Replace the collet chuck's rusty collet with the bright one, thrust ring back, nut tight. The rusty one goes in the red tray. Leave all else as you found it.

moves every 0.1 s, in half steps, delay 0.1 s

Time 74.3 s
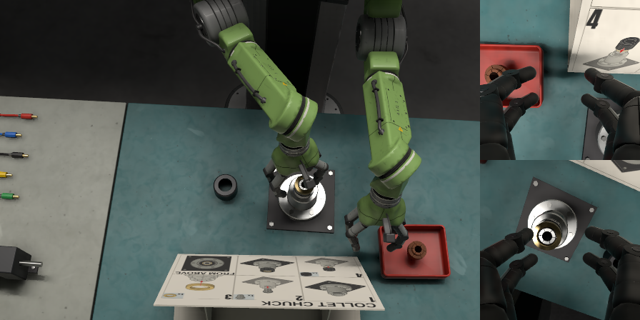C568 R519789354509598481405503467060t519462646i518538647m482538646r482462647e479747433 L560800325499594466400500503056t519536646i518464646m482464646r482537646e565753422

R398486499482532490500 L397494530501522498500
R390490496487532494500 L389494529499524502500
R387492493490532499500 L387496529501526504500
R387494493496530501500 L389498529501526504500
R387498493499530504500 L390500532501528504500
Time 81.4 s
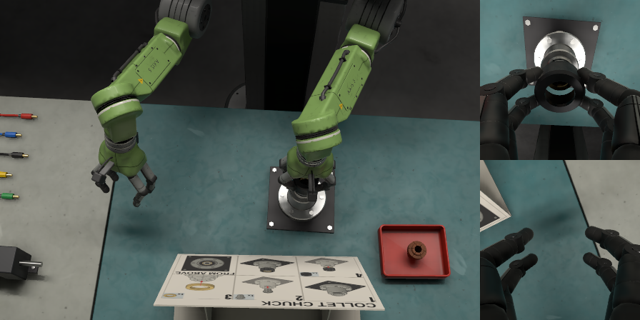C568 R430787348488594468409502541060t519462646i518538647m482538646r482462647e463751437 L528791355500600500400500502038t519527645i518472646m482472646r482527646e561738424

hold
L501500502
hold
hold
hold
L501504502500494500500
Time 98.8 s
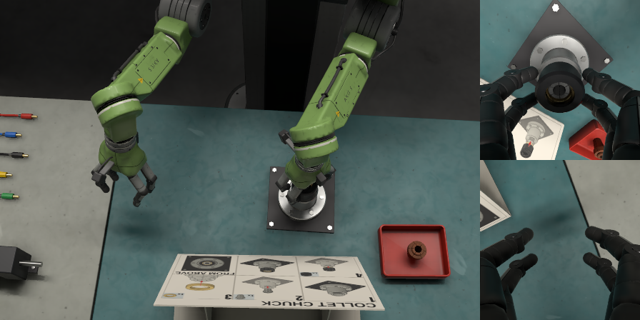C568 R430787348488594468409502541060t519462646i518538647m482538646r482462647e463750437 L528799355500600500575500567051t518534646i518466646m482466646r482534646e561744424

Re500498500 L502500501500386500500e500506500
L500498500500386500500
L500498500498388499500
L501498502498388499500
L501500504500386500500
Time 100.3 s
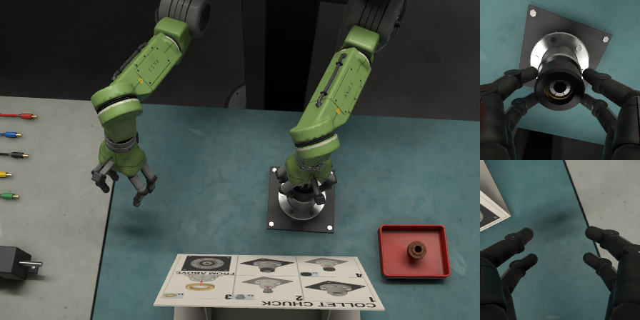C568 R430787348488594468409503541060t519462646i518538647m482538646r482462647e463751437 L528799355500600500402500478052t518534646i518466646m482466646r482534646e561739425

hold
Re500498500 Lt500496500i500505500m500505500r500495500e499510498
hold
Lt500496500
Lt500501500i500499500m500501500r500495500e497510495
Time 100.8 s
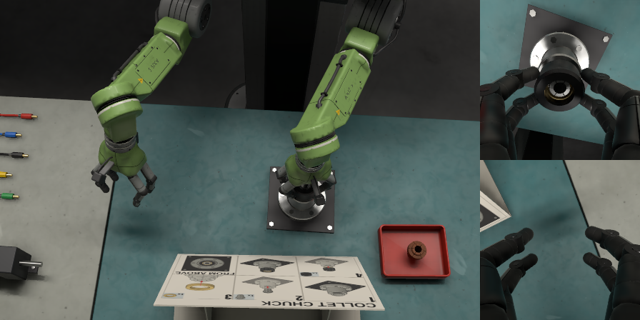C568 R430787348488594468409502541060t519462646i518538647m482538646r482462647e463750437 L528799355500600500402500479047t518531646i518469646m482469646r482531646e561740424

Lr500495500e497514495
Lt500494499i500509498m500509498r500492498e497514495
Re500498500 Lt500481495i500527492m500526492r500475492e499512498
L501500502500508500500t500471489i500541483m500540482r500461482
L501498502500546500500t500470488i500543480m500542480r500458479
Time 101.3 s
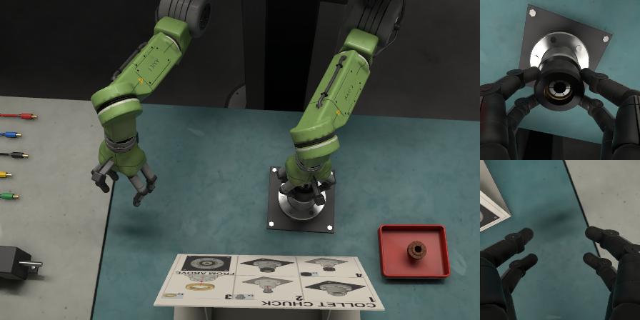C568 R430787348488594468409502541060t519462646i518538647m482538646r482462647e463750437 L528799355500600500402500479043t518529646i518470646m482471646r482528646e561741424

L501498502500588500500
L499498502500610500500
L500498500500612500500m500540481
L500498500500612500500
L499498502500614500500
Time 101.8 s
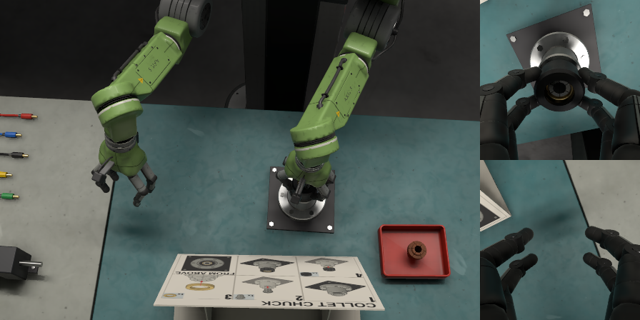C568 R430786348488594468409502541060t519462646i518538647m482538646r482462647e463750437 L528799355500600500412500547040t519528645i518471646m482473646r482526646e561745424

L499498502500614500500
L499498502499614502500
L498498501499612502500
L498498501500612500500
L498498501500614500500
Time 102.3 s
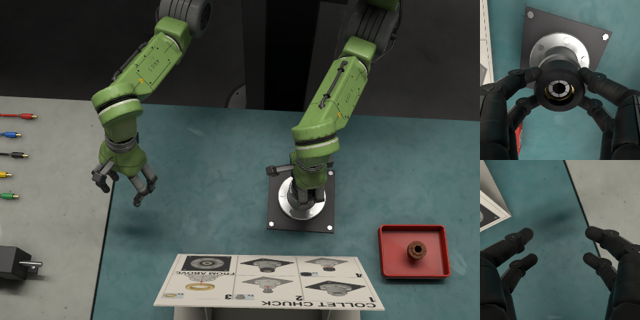C568 R430787348488594468409502541060t519462646i518538647m482538646r482462647e463750437 L528799355500600500493500600040t519528645i518471646m482473646r482526646e561749424

L497498503502614501500
L497498503500614500500
L497498503500614500500
L496498505500612500500
L498498506500612500500
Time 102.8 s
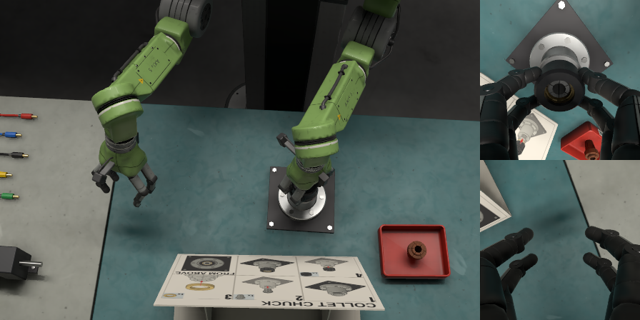C568 R430787348488594468409502541060t519462646i518538647m482538646r482462647e463750437 L528799354500600500581500559040t519528645i518471646m482473646r482527646e560753423

L498498506500614500500
L498498506502614501500
L498498506502614501500
L498498506500614500500i501541481m501540481r501460481
L500498506500612500500
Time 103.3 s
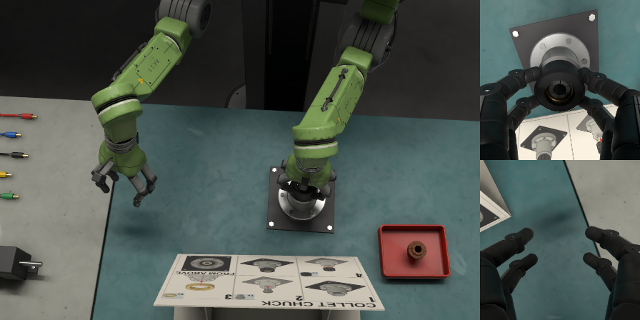C568 R430787348488594468409502541060t519462646i518538647m482538646r482462647e463750437 L528799354500600500589500454040t519528645i518471646m482473646r482527646e560757422

L500498506500612500500
L501498504500614500500e499502498
Re499504496 L501498504500614500500e500494500
L501498504500614500500i501541481m501540481r501459480
L501498504500614500500e501500498
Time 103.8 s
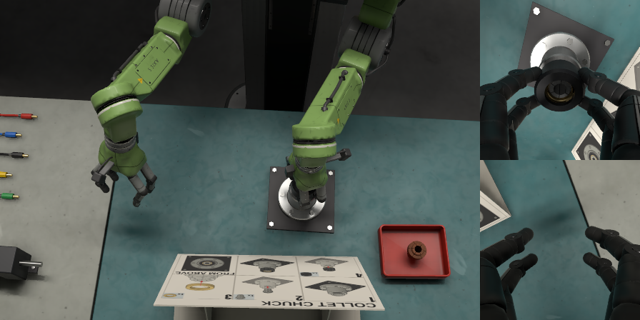C568 R430786348488594468409502541060t519462646i518538647m482538646r482462647e463750437 L528799354500600500518500402040t519528645i518471646m482473646r482527646e559758422

L501498504500612500500
L503498505500612500500i501541481m501540481r501459480e501502498
L503498503500614500500i501542480m501540481r501459480
L501498502500614500500i501541480m501540481r501459480
L501498502500612500500i501541480m501540481r501459480
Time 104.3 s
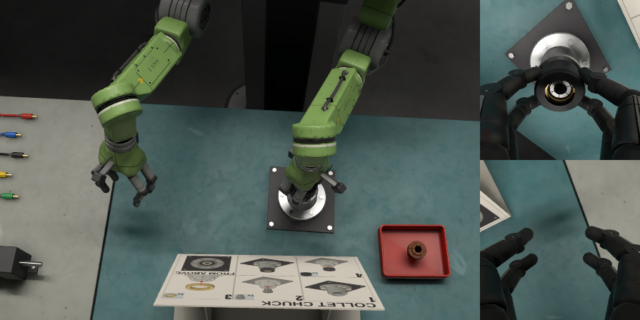C568 R430787348488594468409502541060t519462646i518538647m482538646r482462647e463750437 L528800355500600500420500440040t519528645i518471646m482473646r482527646e559760421

L501498502500606500500i501542480m501540481r501459480
L502498501500570500500i501542480m501540481r501459480
Li501542480m501540481r501459480
Li501542480m501540481r501459480
Li501542480m502540481r501459480
